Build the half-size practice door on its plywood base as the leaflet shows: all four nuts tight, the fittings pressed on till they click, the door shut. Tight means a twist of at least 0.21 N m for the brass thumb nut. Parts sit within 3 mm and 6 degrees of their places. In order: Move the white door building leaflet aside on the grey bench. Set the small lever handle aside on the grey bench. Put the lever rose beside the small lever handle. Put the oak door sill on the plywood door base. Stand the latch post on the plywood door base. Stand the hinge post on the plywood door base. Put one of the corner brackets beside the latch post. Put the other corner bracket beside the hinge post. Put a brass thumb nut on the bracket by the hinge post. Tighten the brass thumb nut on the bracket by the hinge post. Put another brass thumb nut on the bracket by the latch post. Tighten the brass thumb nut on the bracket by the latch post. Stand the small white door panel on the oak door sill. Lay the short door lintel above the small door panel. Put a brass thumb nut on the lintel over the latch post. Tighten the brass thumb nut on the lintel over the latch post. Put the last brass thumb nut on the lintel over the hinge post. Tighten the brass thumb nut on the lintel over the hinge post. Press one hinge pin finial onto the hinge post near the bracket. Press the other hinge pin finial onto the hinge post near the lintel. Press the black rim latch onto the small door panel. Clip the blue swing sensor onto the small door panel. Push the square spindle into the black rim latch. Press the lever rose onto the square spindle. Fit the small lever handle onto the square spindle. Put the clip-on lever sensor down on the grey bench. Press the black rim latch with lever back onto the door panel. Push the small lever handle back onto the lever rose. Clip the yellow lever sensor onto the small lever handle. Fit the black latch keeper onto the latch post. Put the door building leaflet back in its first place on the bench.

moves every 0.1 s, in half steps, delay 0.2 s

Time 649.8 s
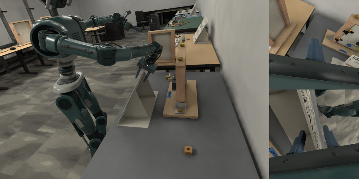C529 R494605478451586514417449523045e462547425 L504553592582557498497500400000e401526640

R534440489 L500500500500500500512
R529432480499500496500
R515434468497500491500e496458470 L500500500500500500509
R489446449494500481500
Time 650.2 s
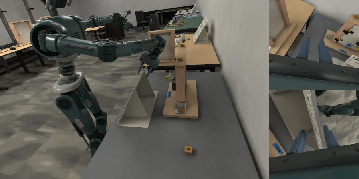C529 R499596477451586514417449523045e464542427 L504553592582557498497500400027e401526640

R465458433492500471500 L499500498500500500509
R450464424491500467500
R444464420491500465500
R441464418489500466500
